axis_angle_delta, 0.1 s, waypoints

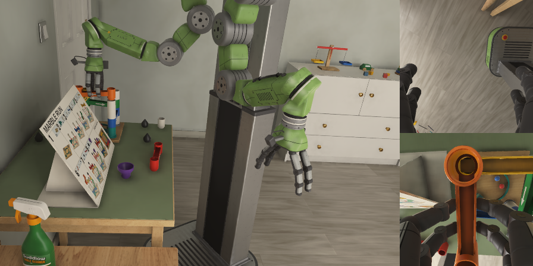R 333 -387 209, 4 6 -100, -50 -86 -8, 18, tips 18 -16 145, 18 18 146, -18 18 146, -18 -17 145. L 122 446 212, 0 0 -100, 0 -100 0, 126, tips 18 74 147, 18 -74 147, -18 -74 147, -18 74 147. Base. Camera 818 961 688, -56 -72 -41, -81 58 9

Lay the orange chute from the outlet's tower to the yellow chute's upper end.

right position: 0.1 0.0 -0.8; rotation: 0.94 -0.34 -0.01 0.8; gripper: 0.4; thumb: 0.0 2.8 -1.6; index: 0.0 -4.3 -2.8; middle: 0.0 -4.2 -2.7; ring: 0.0 4.1 -2.6
left position: 0.0 0.0 0.0
base: 0.1 0.0 0.0
